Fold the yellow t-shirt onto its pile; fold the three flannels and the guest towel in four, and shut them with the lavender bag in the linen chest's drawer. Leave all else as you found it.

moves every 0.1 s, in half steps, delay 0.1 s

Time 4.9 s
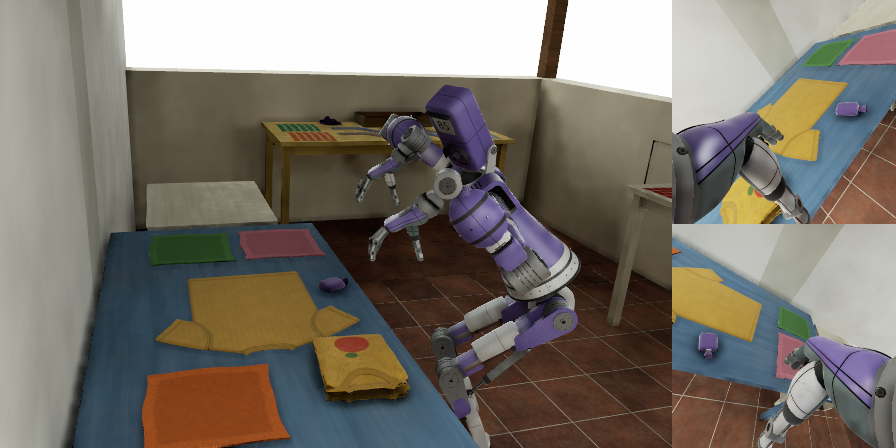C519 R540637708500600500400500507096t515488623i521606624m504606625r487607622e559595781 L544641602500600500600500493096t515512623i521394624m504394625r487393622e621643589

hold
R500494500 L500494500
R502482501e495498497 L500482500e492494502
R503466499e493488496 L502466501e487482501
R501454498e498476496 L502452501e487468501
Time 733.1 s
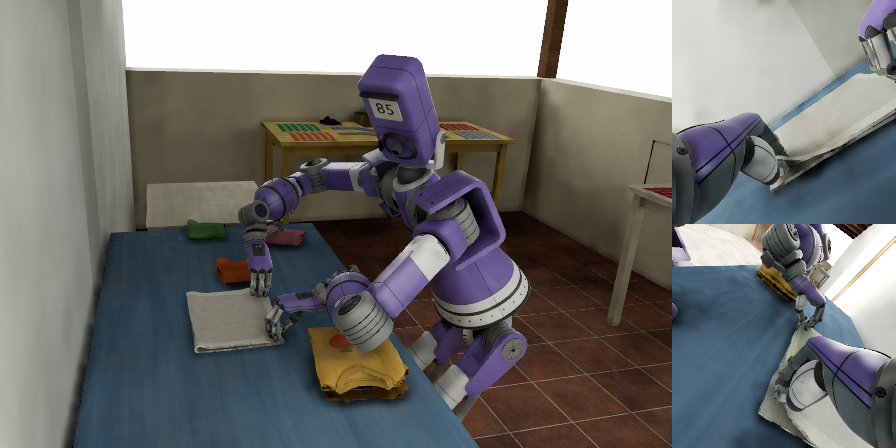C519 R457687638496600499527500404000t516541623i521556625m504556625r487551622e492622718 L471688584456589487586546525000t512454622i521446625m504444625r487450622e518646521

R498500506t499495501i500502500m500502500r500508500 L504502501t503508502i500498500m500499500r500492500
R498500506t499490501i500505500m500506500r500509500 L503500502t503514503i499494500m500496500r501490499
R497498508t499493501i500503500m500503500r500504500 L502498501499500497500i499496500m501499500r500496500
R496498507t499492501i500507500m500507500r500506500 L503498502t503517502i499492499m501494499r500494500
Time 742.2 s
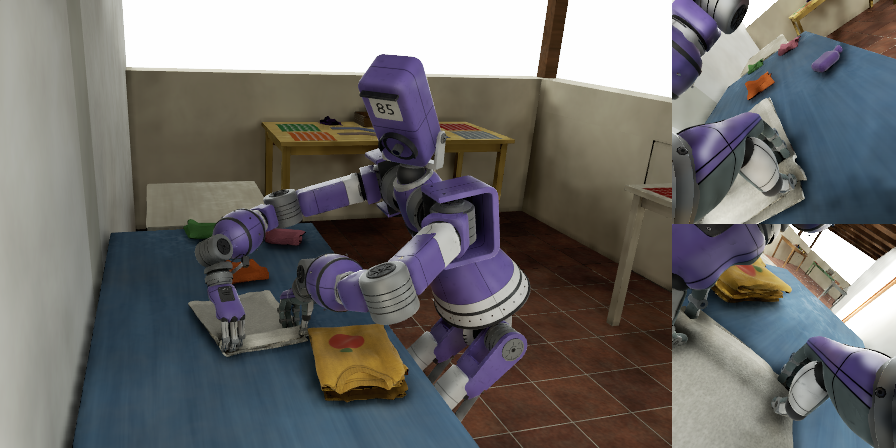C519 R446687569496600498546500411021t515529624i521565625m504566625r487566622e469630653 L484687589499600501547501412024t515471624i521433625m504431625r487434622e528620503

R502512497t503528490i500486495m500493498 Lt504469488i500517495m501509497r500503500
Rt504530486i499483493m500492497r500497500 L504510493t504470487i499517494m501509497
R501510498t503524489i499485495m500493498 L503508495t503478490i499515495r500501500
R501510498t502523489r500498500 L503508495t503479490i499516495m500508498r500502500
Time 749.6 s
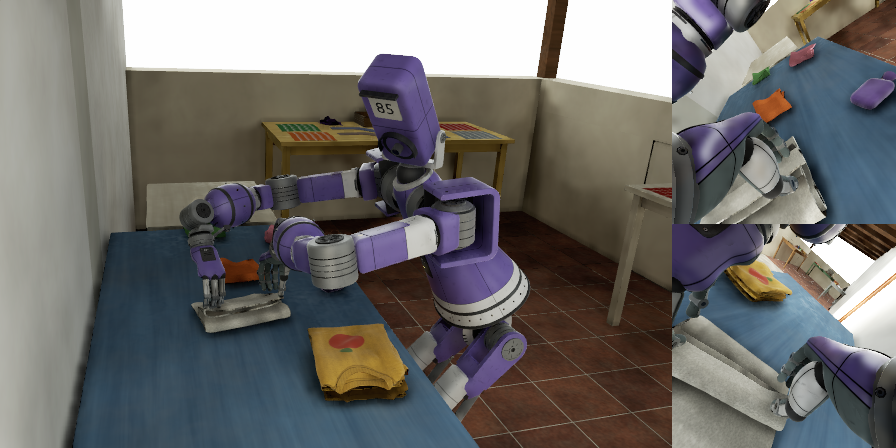C519 R430675599497600498546500411029t515525624i521568625m504569625r488569622e468623672 L468675620500600500547500412033t515478624i521429625m504429625r487429621e502616528

Rt500498500i500502500m500502500r500502500 L499496502t500502500i500498500m500498500r500498500
R499498502t500494500i500507500m500507500r500506500 L499498502t500507500i500493500m500493500r500493500
R498498503t500498500i500501500m500502500r500501500 L499498502502500501500t500502500i500499500m500498500r500498500
Rt500493500i500507500m500507500r500507500 L499498502t500507500i500494500m500493500r500493500
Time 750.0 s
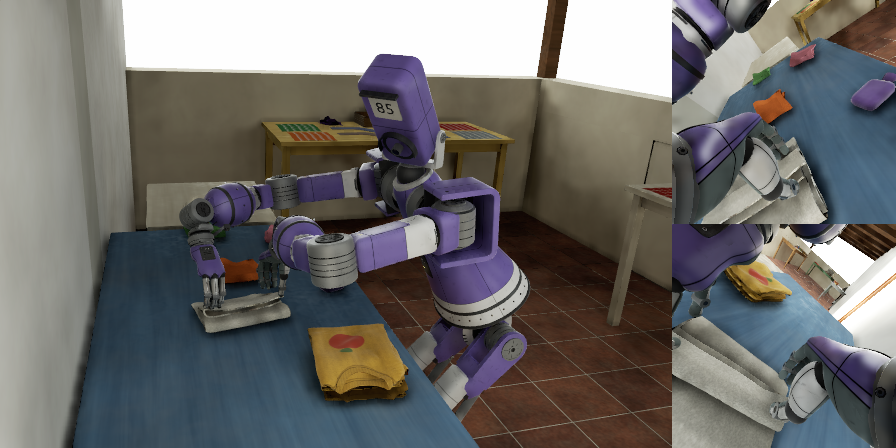C519 R429674600497600498546500411039t515520624i521574625m504574626r488575622e468623672 L468675620500600500547500412044t515482624i521424625m504424625r487424622e502616528

R498498503t500498500i500501500m500501500r500502500 L498498503t500502500i500499500m500499500r500498500
R497498505t500493500i500506500m500506500r500507500 L497498505t500506500i500494500m500495500r500494500
R496498507t501498500i500501500m500501500r500501500 L496498507t500502500i500498500m500499500r500499500
R493498510t501493500i500507500m500506500r500506500 L495500511t500505500i500495500m500495500r500496500
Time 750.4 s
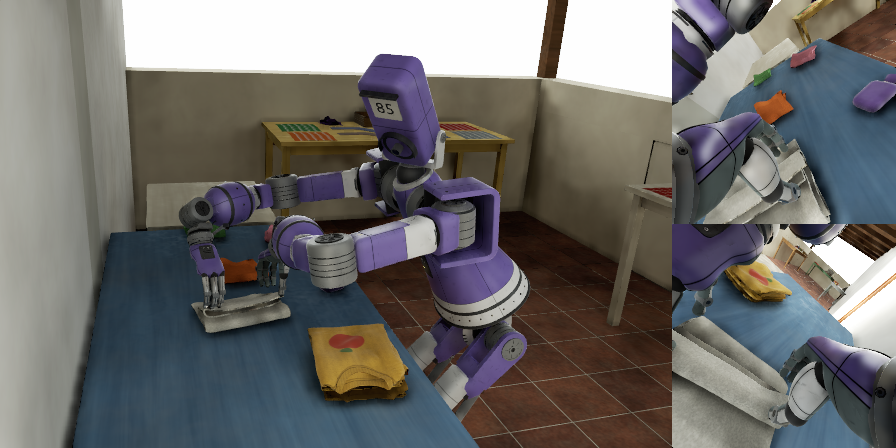C519 R429674601497600498547500411049t514515624i521579625m504579626r488580622e468623672 L467674621500600500547501412053t515487624i521419625m504419626r487418622e501616529

R493498514t500499500i500502500m500501500r500501500 L493500514t500502500i500498500m500498500r500498500
R491500518t500495500i500505500m500505500r500505500 L491498518t500504500i500496500m500496500r500496500
R489500519t500498500i500501500m500502500r500502500 L489498519t500502500i500498500m500498500
R488500521t500495500i500504500m500505500r500505500 L488498521t500503500i500497500m500497500r500497500
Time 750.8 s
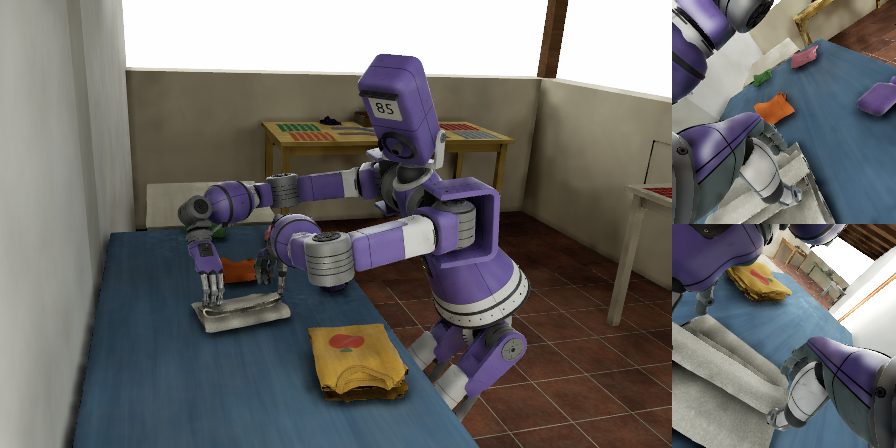C519 R427674604497600498546500411058t515510624i521583625m504583626r487584622e468623674 L466674624500600500547501412060t515491624i521416625m504416625r487415622e499616533

R489500519t500497500r500503500 L488500521
R494500513
L497500505
hold
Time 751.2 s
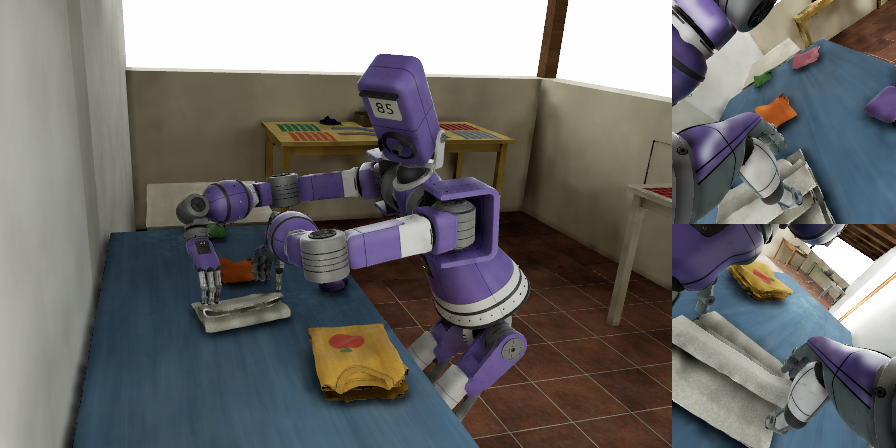C519 R425674607497600498546500411064t515507624i521586625m504587626r487587622e468623675 L464674628500600500547500412064t515493624i521413625m504414625r487413622e498616535

R500500500
R500500500t500503500i500497500m500497500r500497500 L501500498t500497500i500503500m500503500r500503500
R504498493t500505500m500498500 L507500490t501495500m500502500
R510496485t501515499i500492500m500496499r500494500 L511498481t501485499i500508500m500504499r500506500
R513496480t500504500i500496500m500496500r500496500 L513498477t500497500i500504500m500504500r500504500
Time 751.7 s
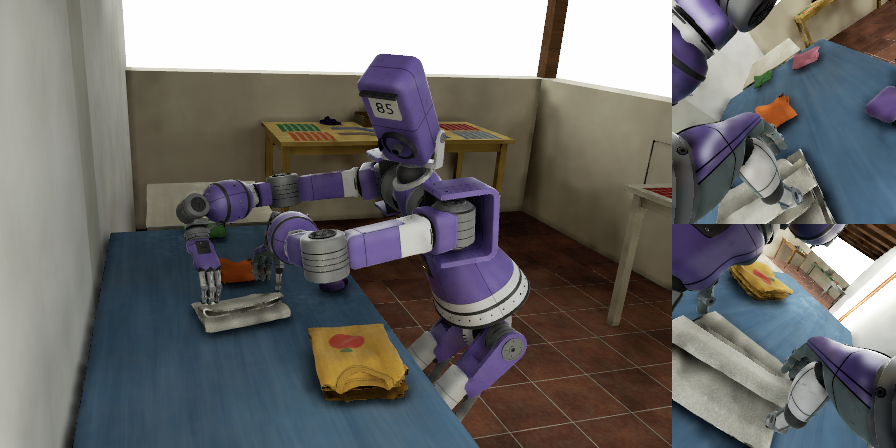C519 R426673606497600498546500411059t515511624i521584625m504585626r487585622e468623674 L464674626500600500547501412059t515489624i521416625m504416625r487416622e499616533

R514496483t500506500i500496500m500496500r500494500 L512498479t500495500i500504500r500506500e509488479
R513498484t501515498i500490499m500492500 L511498481499500497500t501485498i500510499m500508500e509488479
R512498486501498498500t500503500i500495500m500496500r500496500 L511498481t500497500i500505500m500504500r500504500
R511498483i500497500m500495500r500496500 L511500481t499500500i500503500m500505500r500504500
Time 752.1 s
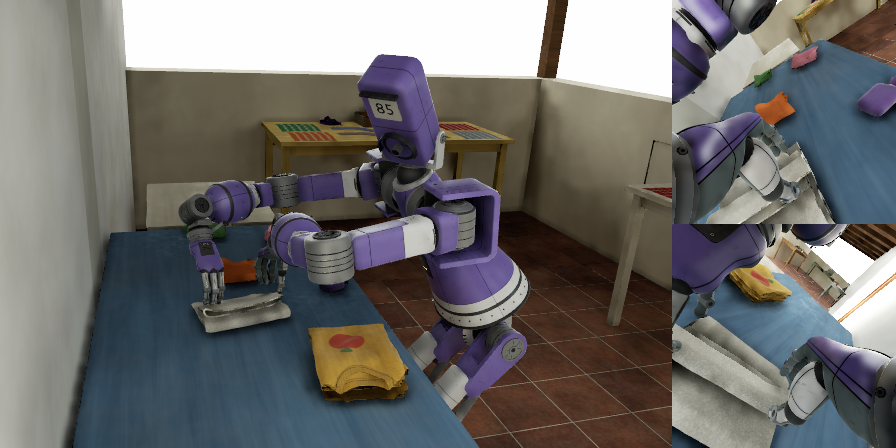C519 R429673603497600498547500412037t516524624i521574625m504578625r487578622e468623674 L467673622500600500547500412037t516476624i521425625m504422625r487422622e501615529

R511500483500500500500t500503500i500497500r500494500e498494496 L509500482t499498500i500502500m500502500r500506500
R512500486t501517496i499490498m500495499 L508500484t499500500i500502500r500502500
R511498488t500502500i500496500m500496500r500496500 L508498484t500497500i500504500m500505500r500505500
R511498488t499497501i500498500m500495500r500496500 L508500484t500498500i500504500r500504500
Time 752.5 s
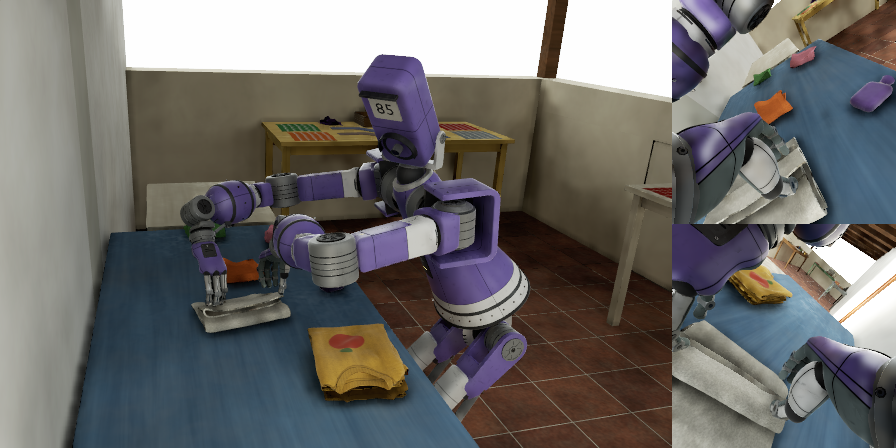C519 R431673600497600499547500412024t516532622i521568624m504573625r488572622e468622673 L469673618501600500547500412035t515477624i521428625m504425625r487427622e503615526

R509500487t499496502i500499501m500496500r500495500 L507500486i500504500m500505500r500505500
R509500489i500497501m500495500r500495500 L506500487t500497500i500504500m500505500r500505500
R508500491t500503500i500496500m500495500r500495500 L504500486t500497500i500504500m500505500r500505500
R508500491t500504500i500496500m500496500r500495500 L504500486i500504500m500505500r500505500
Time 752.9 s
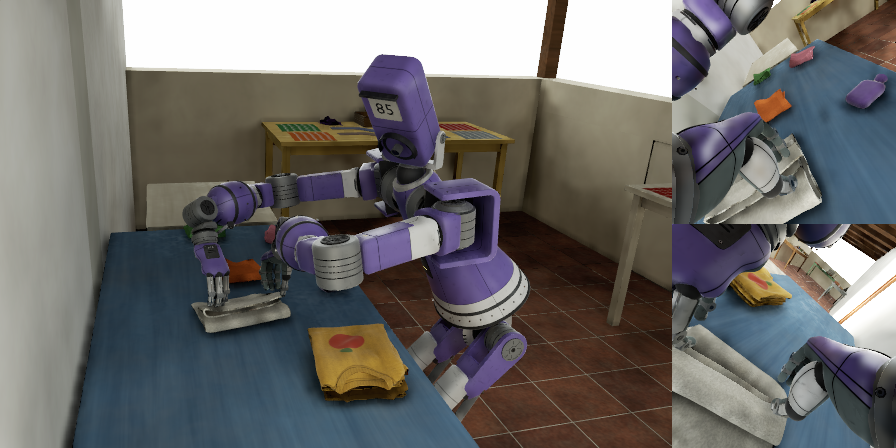C519 R433672597497600499547500412024t515528624i521566626m504568625r488567622e468622673 L470673615501600500547500412027t515474624i521433625m504432625r487433622e505615523

R507500490i500495500m500495500r500495500 L503500488t500497500i500504500m500505500r500505500
R508502491t500503500m500495500 L503504488t500497500i500504500m500505500r500504500
R507506493t500503500i500495500m500495500r500496500 L503506488t500497500i500504500m500505500r500504500
R507512493t500504500i500497500m500496500 L503512488t500497500i500504500m500504500r500503500
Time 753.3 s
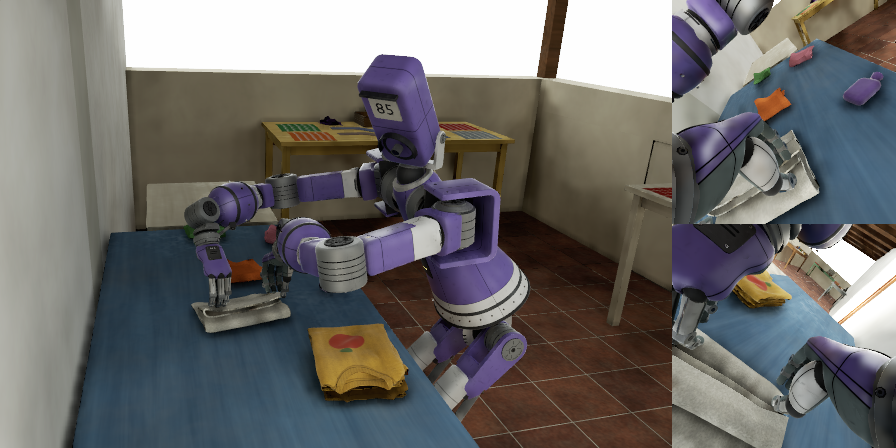C519 R435673595497600499547500412015t515531624i521561626m504562625r488561622e468623672 L471673612501600500547500412018t515471624i521438625m504438625r487439622e507615521

R506516494i500496500m500495500r500496500 L502516489t500496500i500504500m500505500r500504500
R505518496t500504500 L502518494t500496500i500504500
R504518498t500506498i500495498m500498499 L501516496t500496500m500502500
R501518498t501516494i500490496m501496498 L501518498t500496500
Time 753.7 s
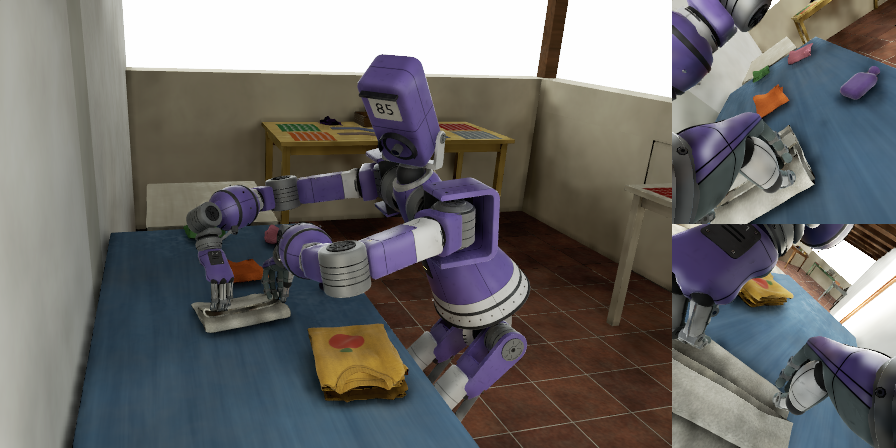C519 R436676594497600499547500412006t516536624i521557626m504556625r488557622e468625672 L471677610501600500547500412008t515466624i521443625m504443625r487443622e508617520

R500518500t500501500i500499500m500499500 L501518498t500496499i500503499m500502499
R500518500t501507498i500496499m500497500 L500518500t501487495i499508497m500504498
R500520500t500499501i500499500m500500501 L500518500t500498500i500501500m500501500
R500522500t500496502i500503501m500502501 L500520500t501492498i500503499m500502499
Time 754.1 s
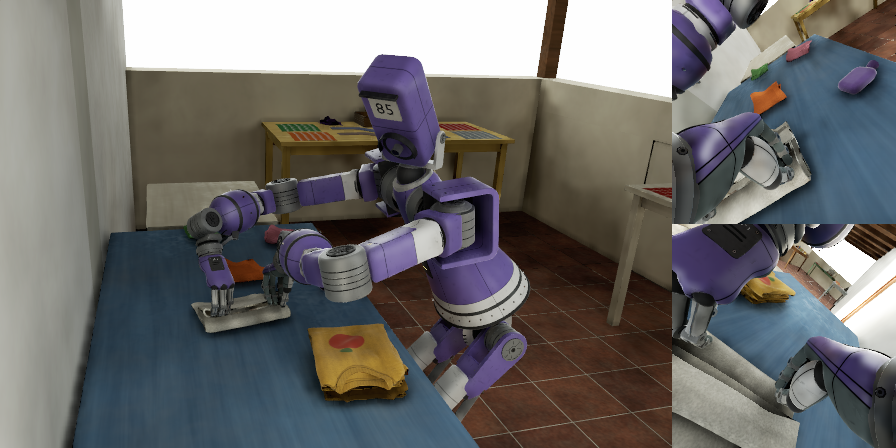C519 R436680594497600499547500412000t516542622i521553624m504554624r488557622e468627671 L472680610501600500547500412000t516458622i520447624m504446624r487443622e508619520

R500520500 L500520500t501492497i500504498m500502499r500505500
R500512500 L500514500t500504502i500497501m500498501r501500500
Rt500499500 Lr500499500
hold
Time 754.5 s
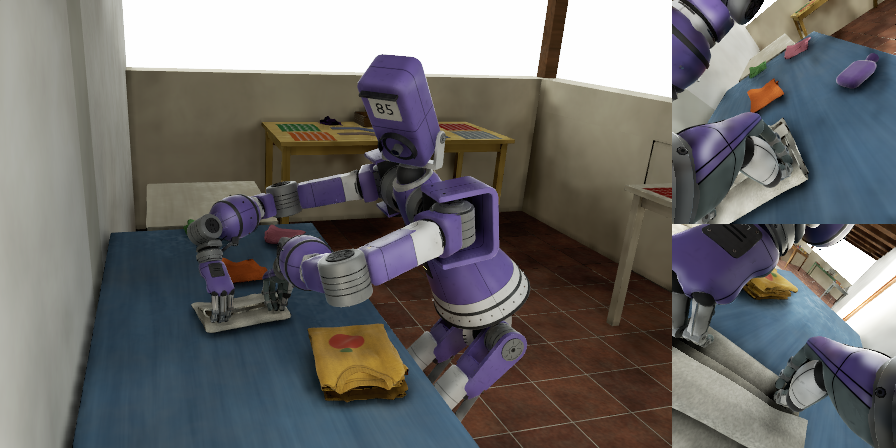C519 R436683594497600499547500412003t515538624i521556625m504556625r488557622e469628671 L472684610501600500547500412000t515459623i521445625m504446624r488445622e508621520

hold
Lm500499500
R500502500
L500502500
R500504500 L500504500
R500504500 L500504500
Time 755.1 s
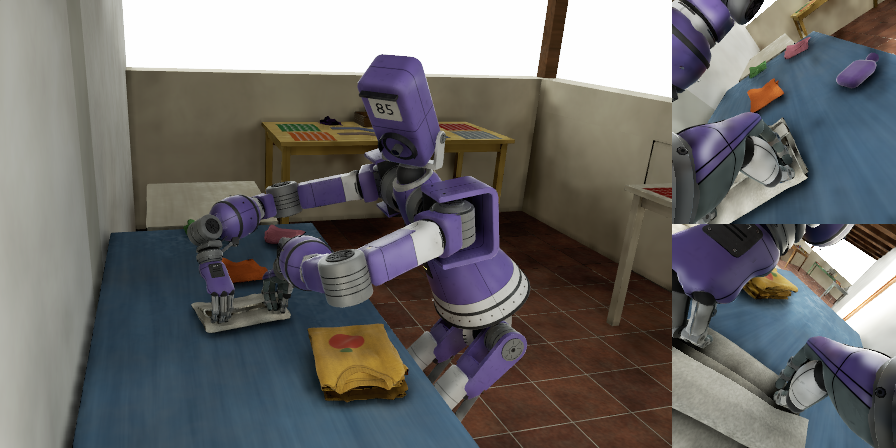C519 R436683594497600499547500412003t515538624i521556625m504556625r488557622e469629671 L472684610501600500547500412003t515463625i521444625m504444625r487443622e508621520

R500504500 L500504500i501499501
R500504500
hold
R500504500 Lt499501500i500498500m500499501
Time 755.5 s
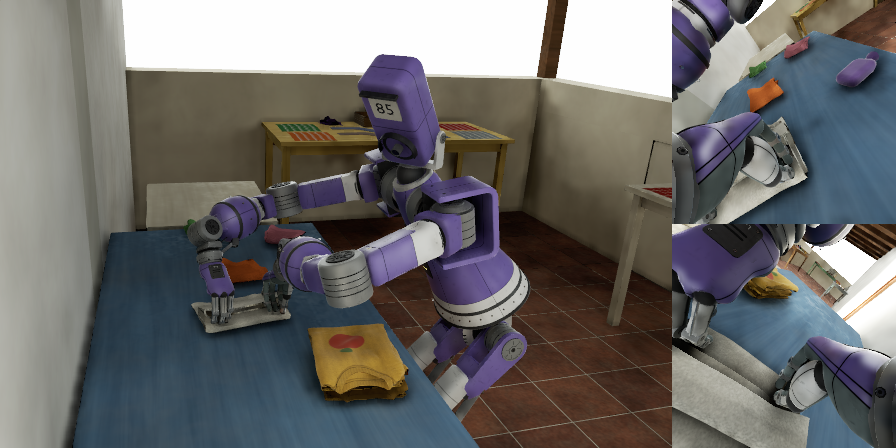C519 R436684594497600499547500412003t515538624i521556625m504556625r488557622e469629671 L472684610501600500547500412003t515462625i521444626m504444625r487443622e508622520

L500504500
Ri500501500
Rt500499501 L500502500m500498500
R500502500t499496501i500504500m500503500r500502500 Lt500503499i500496500m499496500r500498500
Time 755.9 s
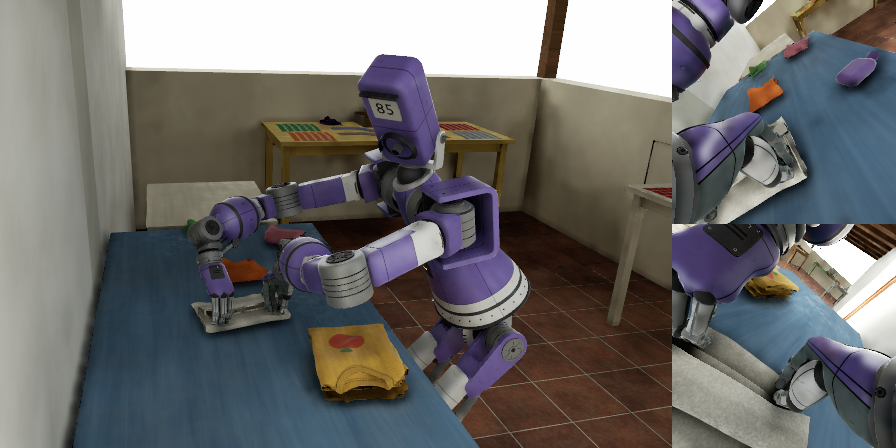C519 R436684594497600499547500412003t515538624i521556625m504556625r488557622e469629671 L472685610501600500547500412003t515462624i521444625m504444625r487443622e508622520

R499504502 L498502503t500504499
R498504503t500495500i500504500m500504500r500502500 L497502505t500505500i500495501m500495501r500497500
R497502505502500501500t500493500i500506500m500506500r500504500 L497502505502500501500t500507501i500493501m500494501r500497500
R496502507r500503500 L497502505t500508501i500492501m500492501r500495500
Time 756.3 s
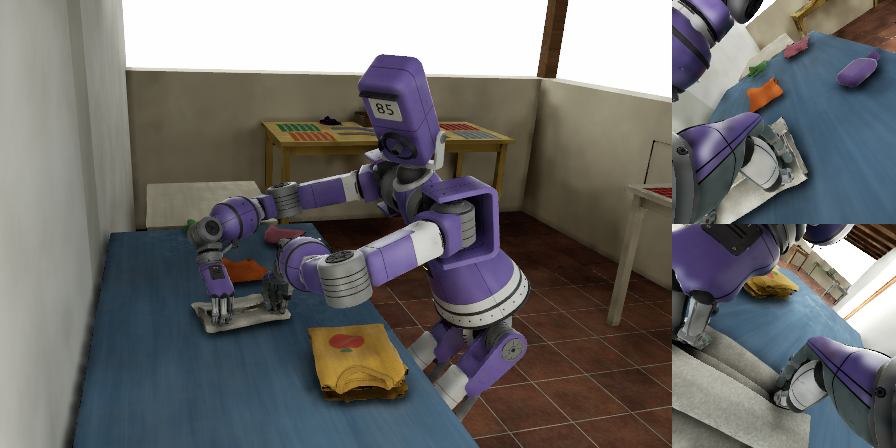C519 R436685595497600499547501412008t515536624i521560625m504560625r488560622e469629671 L471685611500600501547500412011t515466624i521440625m504440625r487440622e508622521

R496502507t500489501i500508501m500508501r500505500 L497502505t500509500i500491500m500492500
R496502507t500490501i500507501m500507501 L496502507502500501500t501508501m500492501r500496500
R497502505502500501500t500488500i500509500m500508500r500505500 L496502507t501510501i500492500m500492501r500496500
R497502505t500490500i500507500m500507500 L496502507t500509500i500491500m500491500r500494500
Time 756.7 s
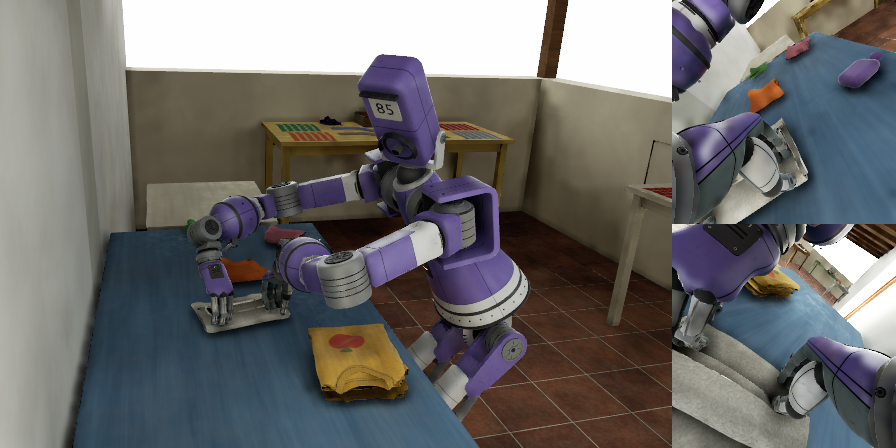C519 R435685596496600500547502412024t515528624i521567625m504567625r488565622e469629671 L471685612500600502547502412028t515475624i521432625m504432625r487435622e508623521

R497502505t500489500i500508500m500507500r500505500 L497502505t500503500
R497504505t500489500i500509500m500508500r500506500 L498502506t500501500i499493500m501492500r500494500
R497504505t500491500i500508500m500507500 L497502508
R497502505t500491500i500509500m500508500r500505500 L496502507t500502500i500494500m501493501r500495500
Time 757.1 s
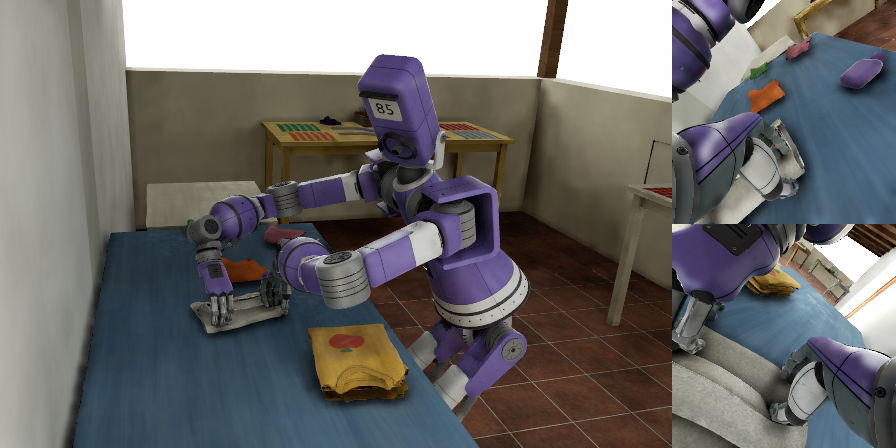C519 R434685597496600500547502412042t515518624i521574624m504575624r488571622e469629672 L470685613500600502547502412040t515479624i520424625m504424625r487429622e507623522

R497502505r500504500 L497502505
R497502505t500497500m500505500r500501500 L497502505t500504500i500495500m500493500r500495500
R497502505t500502501i500500501m500499501r500504500 L497502505i500496500m500495500
R497504505t500503501i500500501m500501501r500501500 L496502507t500505500i500495500m500494500r500495500
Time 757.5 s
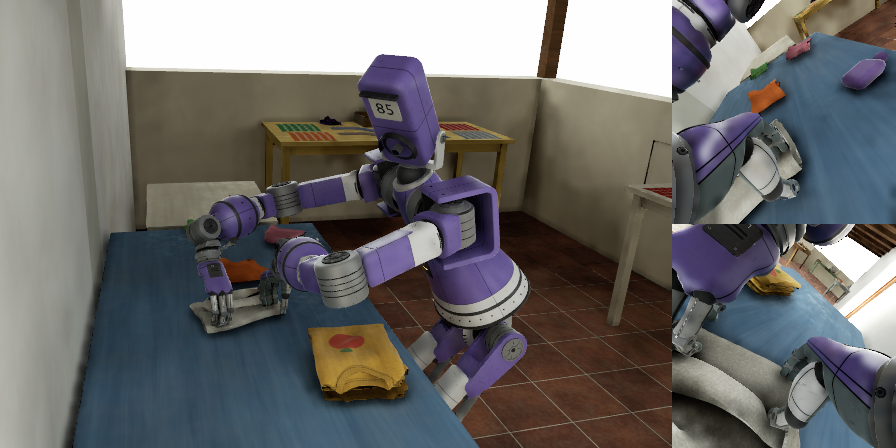C519 R434685598496600500547502412050t515514624i521579625m504580625r488575622e469629672 L469685614500600502547502412048t515482624i520419625m504419625r487424622e506623523

R496504507m500500501r500502500 L497502508
R496502507t500498500i500502500m500502500r500504500 L497504508t500505500i501496500m499494501r500495500
R496502507t500495500i500504500m500502500r500506500 L498502506t500504500i501496500r500496500
R496502507t500496500i500502500m500501500r500504500 L497502505t500504500i501496500m500494501r500495500
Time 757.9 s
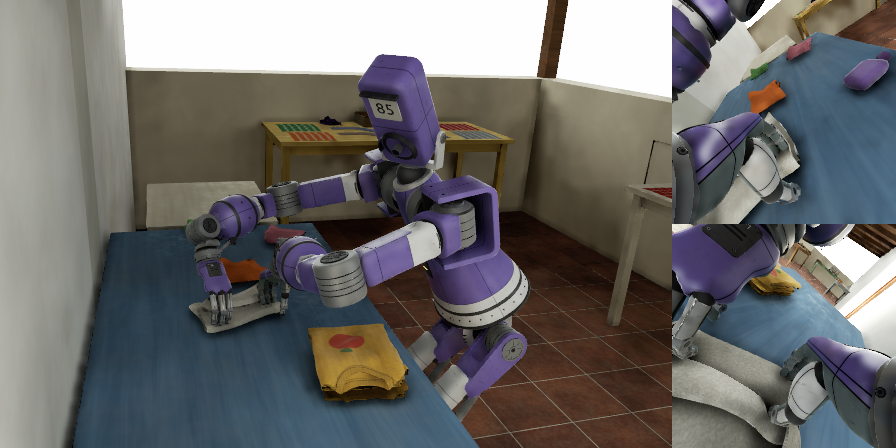C519 R433685599496600500547502412049t515516624i521579625m504581625r488580622e469629673 L469685616500600502547502412057t515487624i521415625m504416625r487419621e505624524

R496502507t501491500i500507500m500504500r500506500 L497502505t500504500i501495500m500493500r500495500
R496504507t501494500i500504500m500502500r500502500 L497504508t500504500m500494500
R494504506t501488500i500510500m500507500r500506500 L497502508t500505500i501495500m500493500r500496500
R495502504t500493500i500506500m500503500r500501500 L497502508
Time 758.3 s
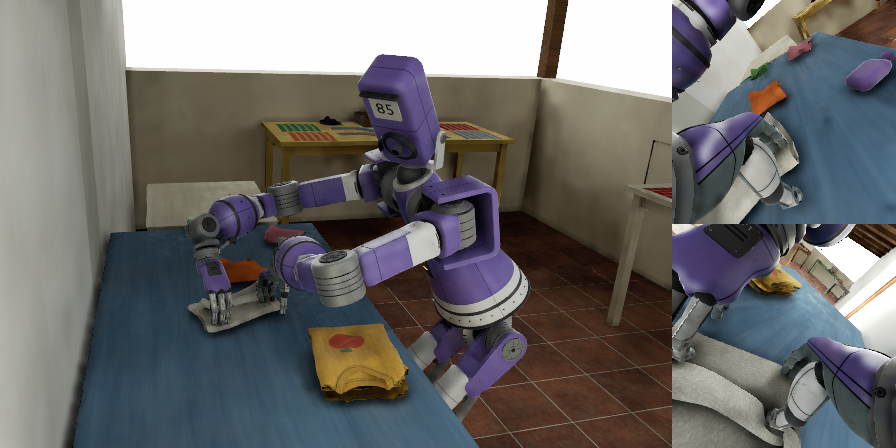C519 R433685601496600500547502412059t515510624i521583625m504585625r488584622e469629673 L468685617499600502547502412065t515492624i521411625m504412625r487414621e505624525

R495502504t500488499i499512500m499508500r500507500 L498502506t500505500i501494500m501492500r500495500
R497502505t500492499i499509500m499505500r500504500 L497504505
R496502507t500487499i499513499m499509500r500507500 L497504505t500505500i500494500m501492500r500495500
R497502505i500510499m500507500 L496502507
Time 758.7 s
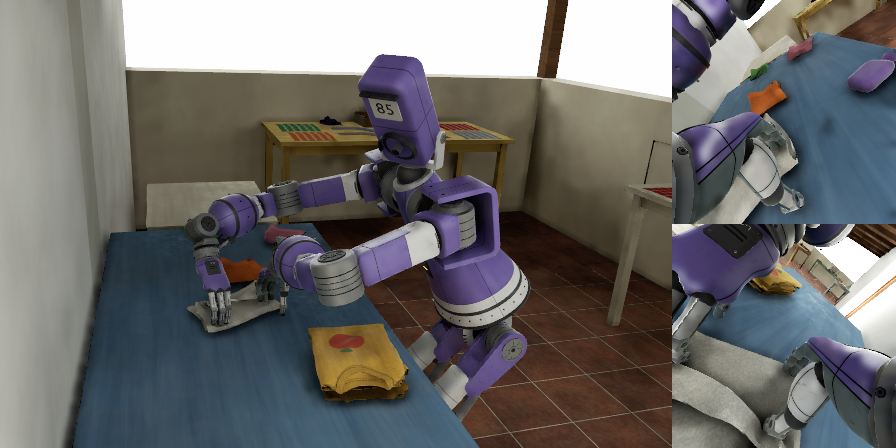C519 R432685602496600500547502412074t515502624i521591626m504591625r488590622e469629674 L468685618499600502547502412075t515496624i522406625m504407625r487410622e504624526

R495502504t500490499i500512498m500509500r500506500 L497502508t500505500i499494500m500491500r500495500
R495504504t500492498i500509498m500509499r500505500 L497502508
R495502504t500493498i500508498m500509499r500505500 L497504505t500505500i500494499m500492500r500495500
R497502505t500494499i500506499m500508499r500505500 L497504505t500504500m501493500r500496500
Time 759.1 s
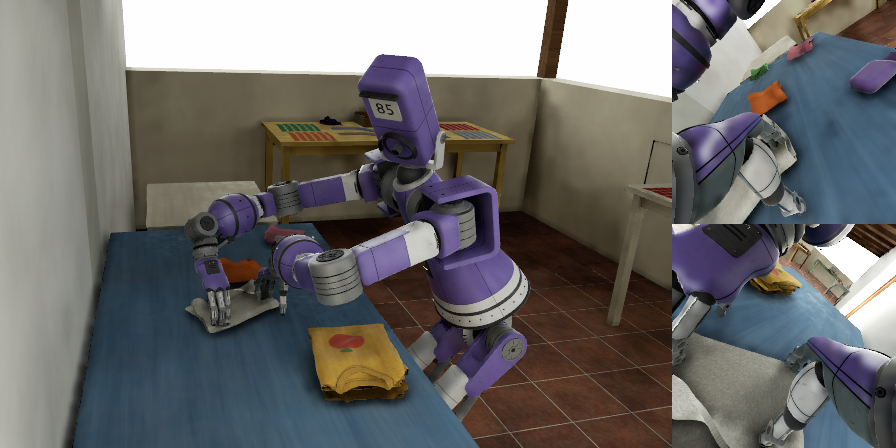C519 R431685603496600500547502412096t515490623i521605623m504601625r488597622e469629674 L467685619499600502547502412088t515502624i521400625m504399625r487404622e503624528

R497502505m499506500r500505500 L498502506t500505500i500495499m501492500r500495500
R497502505i500497502 L497502508i500496500r501496500
R496502507t500498499m499504500r500503500 L496502507t500504500i500496499m501493500r500495500
Rt501499499 L497504505
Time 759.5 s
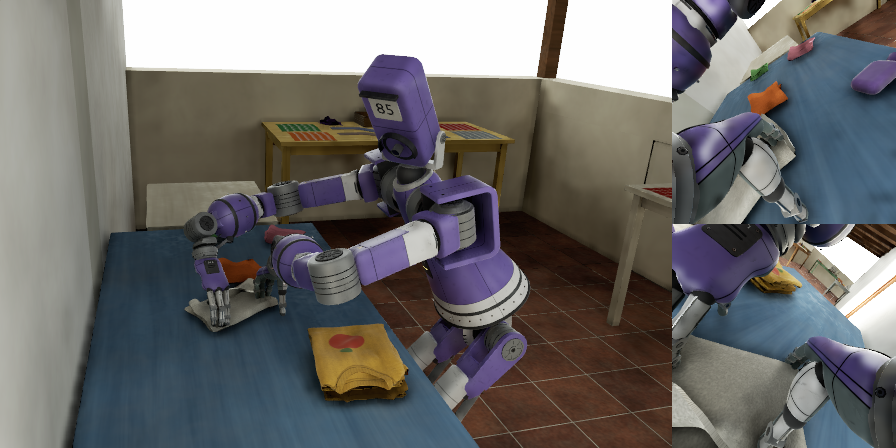C519 R431685604496600500547502412096t515486622i521607624m504607625r488602622e469629675 L466685620499600502547502412096t515507624i521394624m504394625r487399622e503624529

R498502503t501501500i500497501m500501500 Li501500500m500497500r500498500
Rt501503501m500496501 L499502502i500502501
R499502502t501504502m501495501 Li500504501m500500499
Rt501505501 Li500506502m500501500
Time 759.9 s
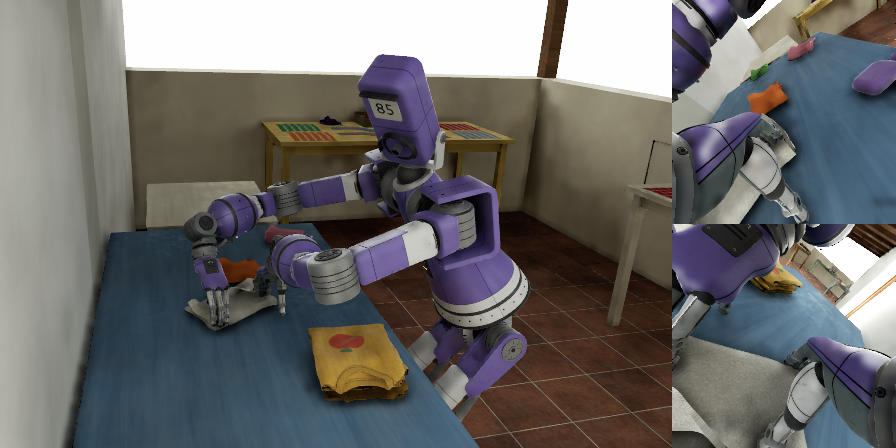C519 R430685604496600500547502412096t515487622i521603625m504606625r488603622e469629675 L466686621499600502547502412096t515509624i521394624m504392625r487397622e503625529

Rt501506501 Lm500501500
Rt500506501m500498500 Li500505501m500502500
Rt500505501 Li500505501m500502500
Li500505501m500502500
Li500505501m500502500
Rt500502500 Li500506502m500502501
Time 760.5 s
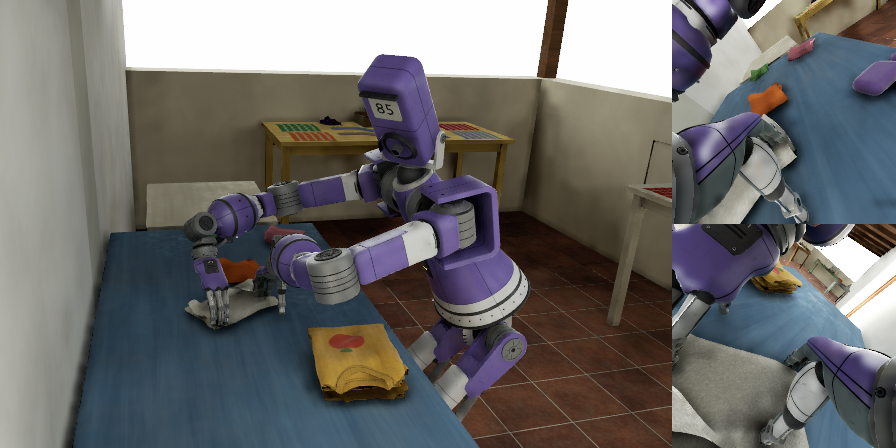C519 R430685604496600500547502412095t516493624i521603625m504604625r488603622e469629675 L466685621499600502547502412096t515509624i521400625m504395625r487397622e503625529

Li500506502m500502501
Lm500502501
Li500505501
Lm500502500
L501504498i499503500
Li499501500
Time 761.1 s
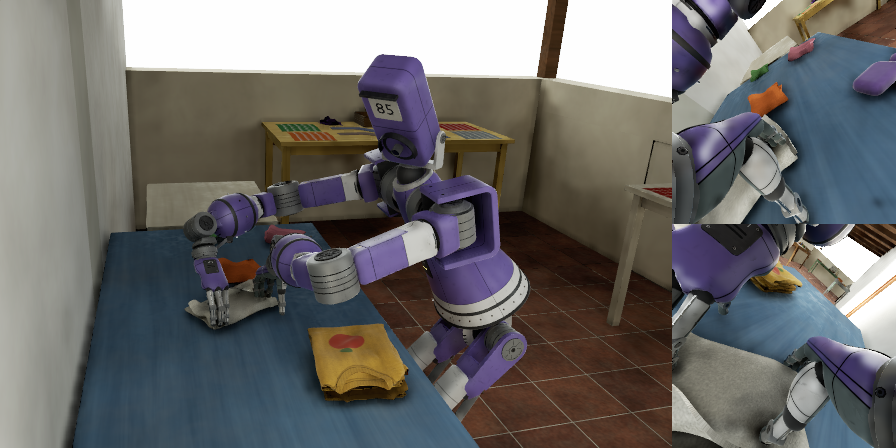C519 R430685604496600500547502412095t516493623i521603625m504603625r488603622e469629675 L466685621499600502547502412093t515509624i521404627m504397625r487397622e503625529

hold
hold
Li500501500
hold
Lm500500501
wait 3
Li500502501
hold
hold
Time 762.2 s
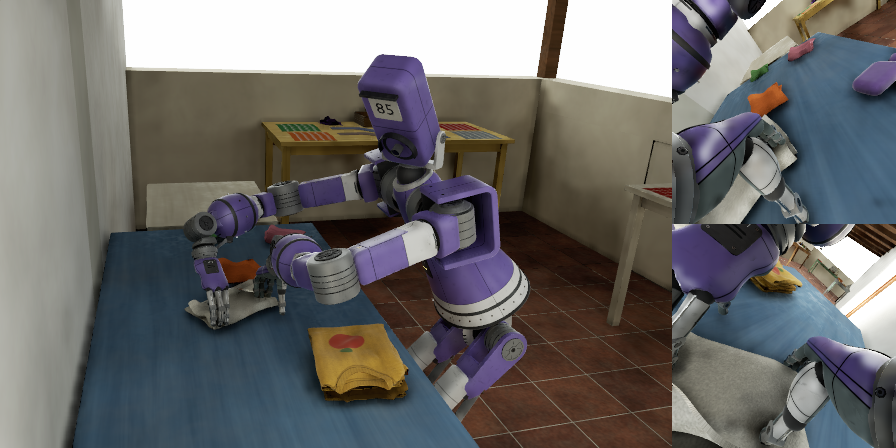C519 R430685604496600500547502412095t515493623i521603625m504603625r488603622e469629675 L466685621499600502547502412094t515509624i521404627m504397626r487397622e503625529

Lm500500499
Li501500500
hold
Li500498499
Li500498499m500499500
Li500497499
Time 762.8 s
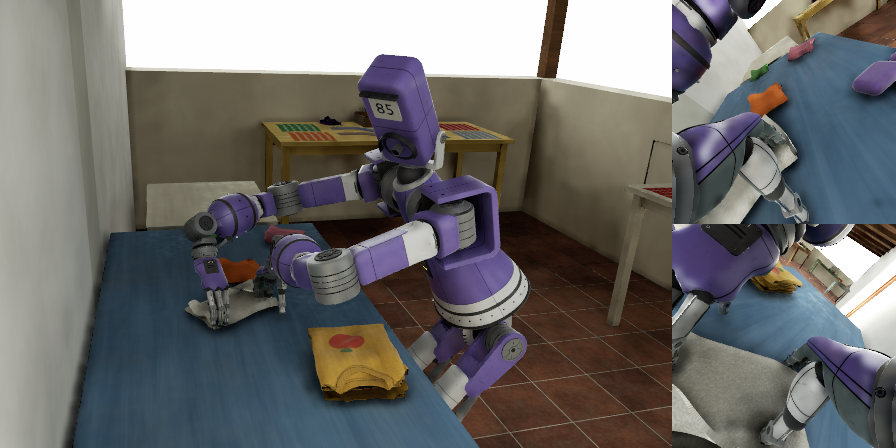C519 R430685604496600500547502412095t515493623i521603625m504603625r488603622e469629675 L466685621499600502547502412094t515509624i521403626m504397625r487396622e503625529

Lm501500501
Li500499500
hold
Li500501500
R500502500
R500504500
R500506500
Li500502500
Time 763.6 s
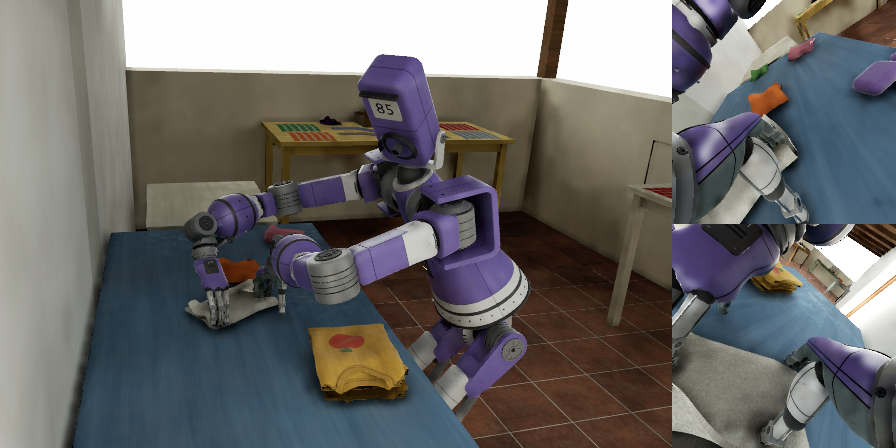C519 R430686604496600500547502412095t515493623i521603625m504603625r488603622e469629675 L466685621499600502547502412095t515509624i521402626m504396625r487396622e503625529

Li500502501
R500504500i500501500 Li500503501
hold
R500506500 Li500503501
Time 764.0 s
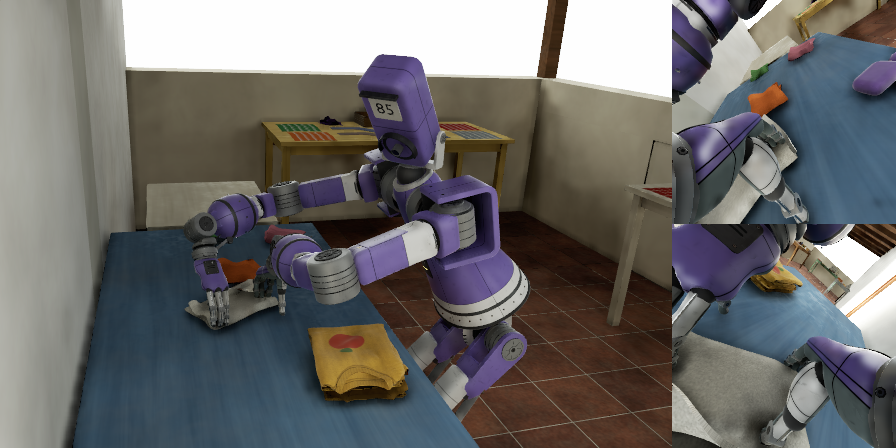C519 R430686604496600500547502412095t515493623i521603625m504603625r488603622e469629675 L466685621499600502547502412095t515509624i521403626m504397625r487396622e503625529

Lm500501500
R500504500501500498500 Lm499500500
Li499502500
Li499501500
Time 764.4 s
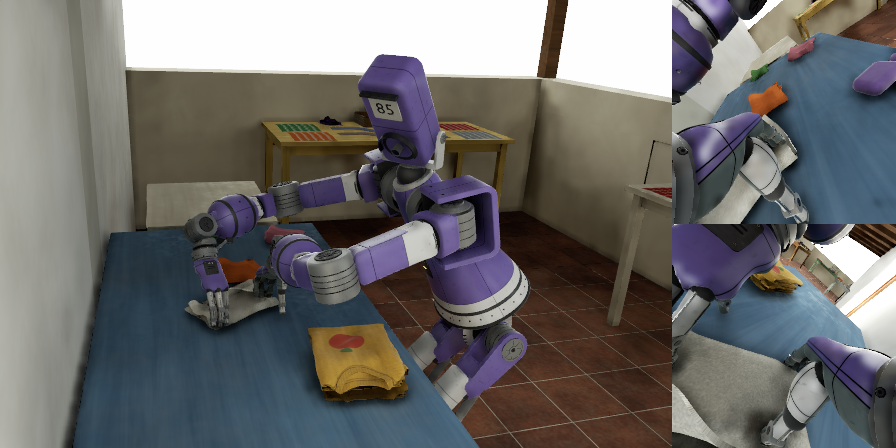C519 R430686604496600501547502412095t515493623i521603625m504603625r488603622e469629674 L466685621499600502547502412094t515509624i521403627m504397625r487396622e503625529

Li500500499
Li500499500m501500500
Li500499500
R500506500
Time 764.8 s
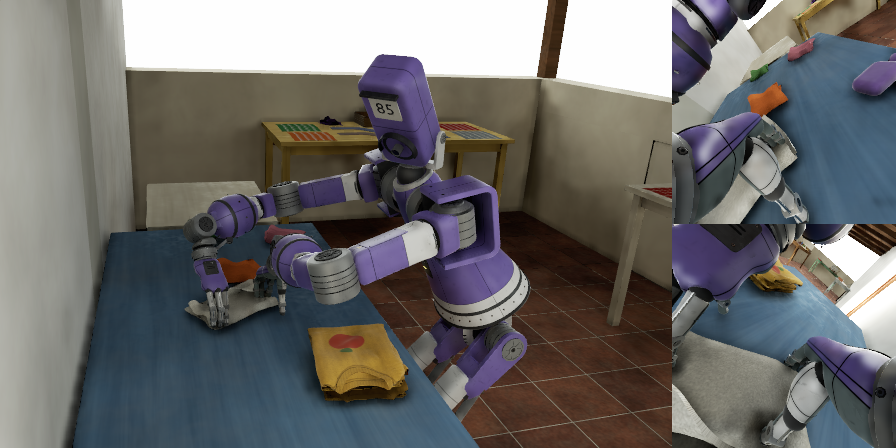C519 R430686604496600501547502412095t515493623i521603625m504603625r488603622e469629674 L466685621499600502547502412095t515509624i520402626m504397625r487396622e503625529

hold
Rm500500501
L500498500i500499499
Ri501501499 L500492500i500498499
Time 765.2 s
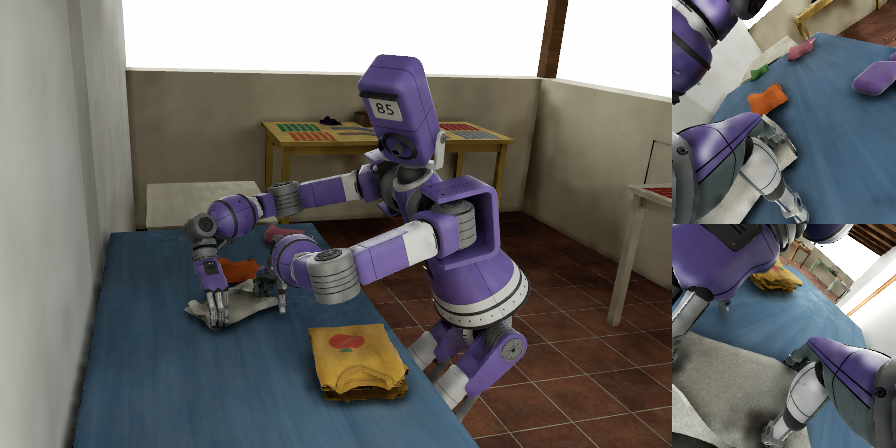C519 R430686604496600501547502412095t515493623i521603625m504604626r488603622e469629674 L466685621499600502547502412095t515509624i521402626m504396625r487396622e503624529

R500506500 L497490501
L496492502
Ri500503499 L494494506497502501500i500498500
Ri500504498m500500499 L493496510i500497500
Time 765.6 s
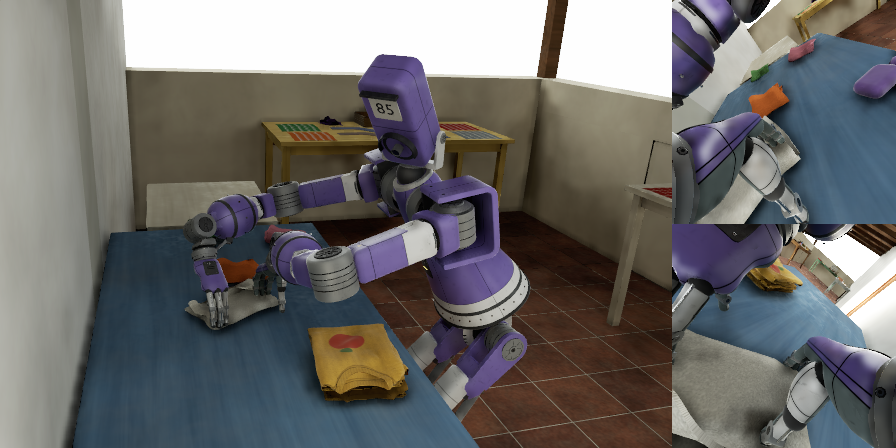C519 R430686604496600501547502412094t515493623i521601626m504603626r488603622e469629674 L466684621499600501547501411096t515509624i521400626m504397625r487396622e502623530

L489496512i500497500
Ri500504498 L487498516
Ri500505498 L485498519
L484498521498500499500
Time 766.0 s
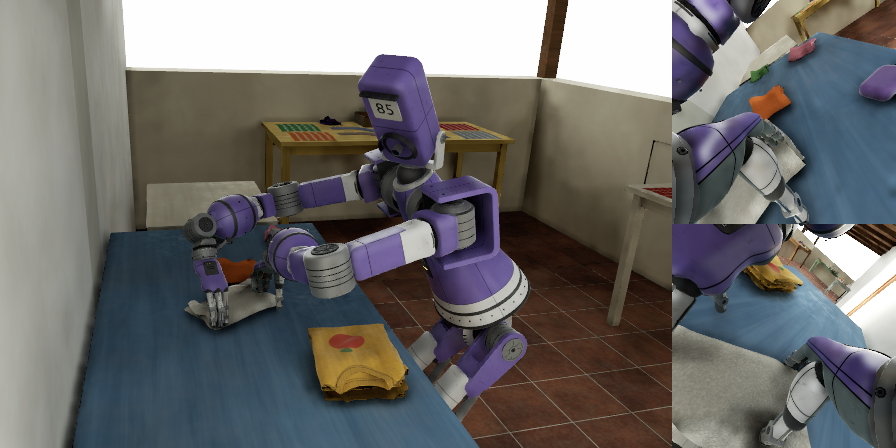C519 R430686604496600501547503412095t515493623i521601626m504604625r488603622e469629674 L463683625499600501546501411096t515509624i521397625m504397625r487396622e500623534

L484498521
Ri500505497 L484498521
Ri500506497m499499500 L484498521498500499500
Ri501507497m499499501 L485498519
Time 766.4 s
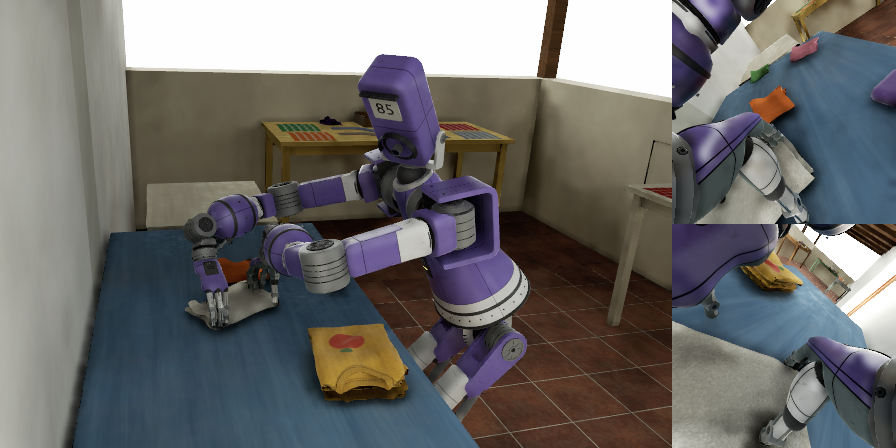C519 R430686604496600501547503412095t515493623i521602625m504604625r488603622e469629674 L460682629500600500546500411096t515509624i521397625m504397625r487396622e498623538

Ri500504498 L485494519498500499500
Ri500501500m500499501 L485494519498498499500
Ri500499500 L485494519497500498500
Rm500499500 L485494519497500498500
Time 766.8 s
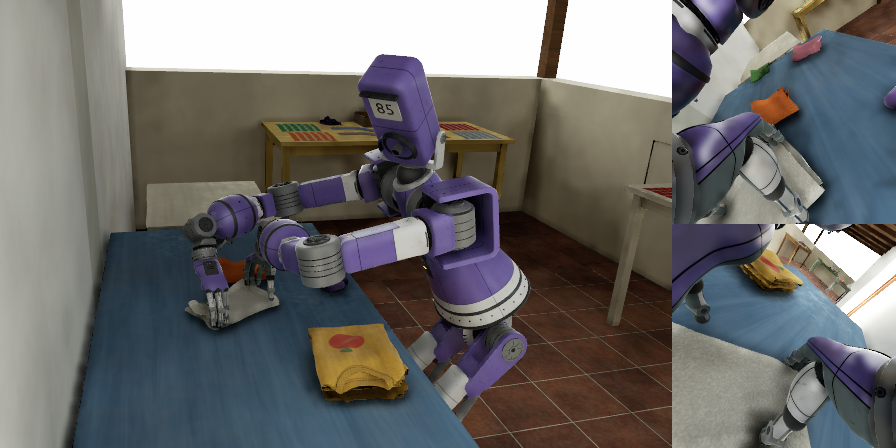C519 R430686604496600501547503412096t515493623i521604625m504603626r488603622e469629674 L457681633502600498546497411096t515509624i521397625m504397625r487396622e495622544

L488494514e492488519
hold
hold
hold
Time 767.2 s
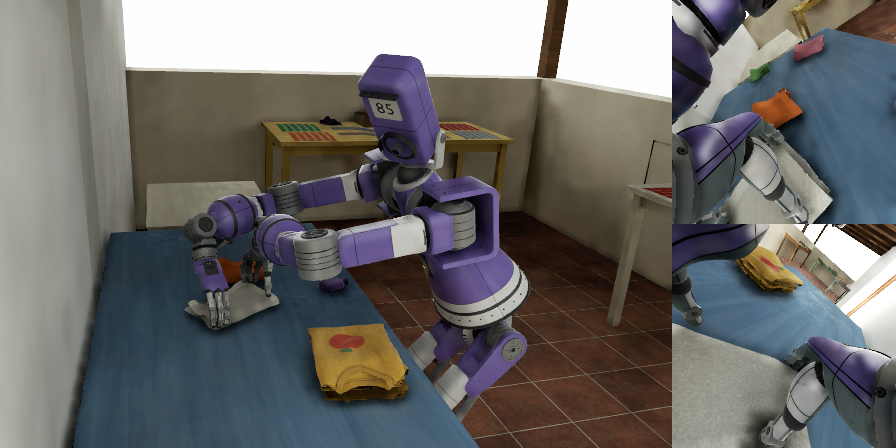C519 R430686604496600501547503412096t515493623i521603625m504603625r488603622e469629674 L456680635502600497546496412096t515509624i521397625m505397625r487396622e494620547

hold
R500506500m500499500
hold
Rm501499500 L497502501
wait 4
Rm500500501
hold
hold
Rm499500500
hold
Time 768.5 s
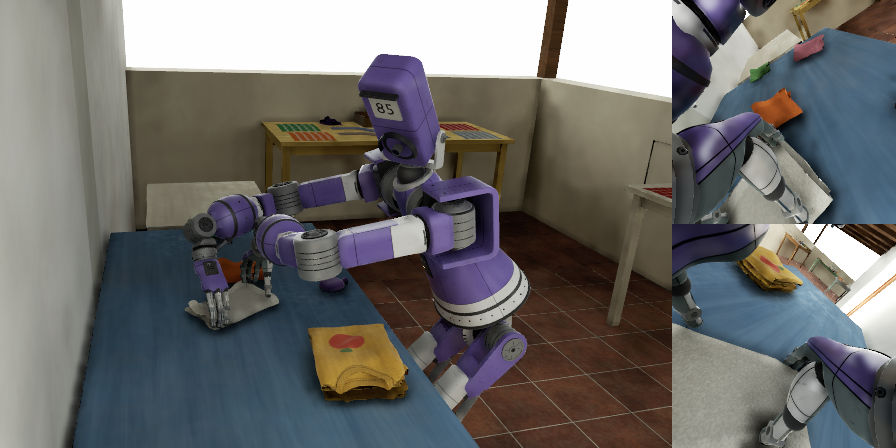C519 R430686604496600501547503412096t515493623i521603625m504603625r488603622e469629674 L455681635502600497546496412096t515509624i521397625m505397625r487396622e494621547

hold
hold
hold
hold
hold
Rt499502500
hold
hold
hold
Rm500500499
hold
hold
hold
Rm500500501
hold
Rm500499501
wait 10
R500490500498502499500t500505502i500498501m500495500r500496500 L501488496500498500500t500499500i500501500m499501500r500501500
R499470502498504499500t499506503i500496501 L502474489502496501500
R499452504496506499500m500495500r500497500 L503460485502492501500
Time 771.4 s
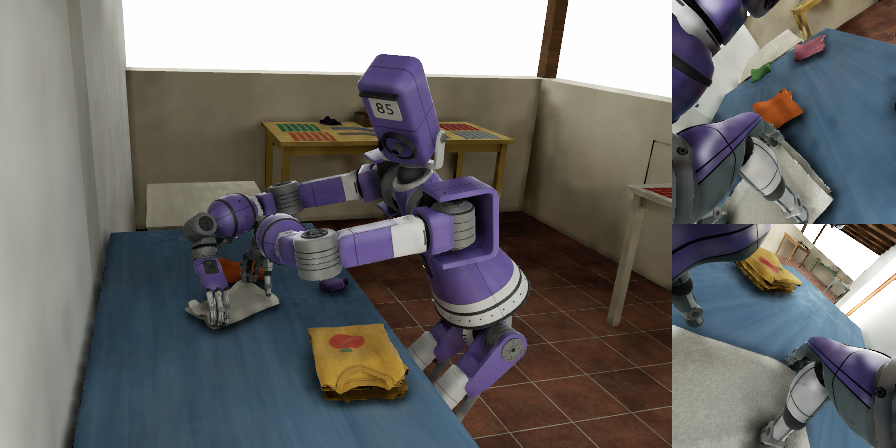C519 R430685604496600501546502411093t515494623i521603625m504601625r488601622e469629674 L456679634502600497547497412096t515509624i521398625m504397625r487397622e494620547

R498440506496510499500t500503501i500497500m500498500 L506452480503490502500t500499500i500501500m500501500r500501500
R498440511497514498500t500499500m500499500 L507448476503488502500
R497446512497516498500t500498499i500498500m500499500r500498500 L508452469503486502500t500498500i500502500m500503500r500502500
R497452515497516498500t500501500m500498500 L508460467503484502500t500495501i500503501m500501500r500502500
